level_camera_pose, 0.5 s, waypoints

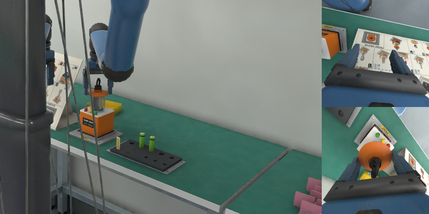R -198 582 1740, -1 100 1, -95 0 -32, 83. L -426 574 1809, 0 100 0, -82 0 57, 80. Base. Camera 765, 2 34 94, 100 -7 0
R450646685499600501405500468083 L394643702500600500418500557080 B500500500

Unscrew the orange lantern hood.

R451646685499600500486500401073
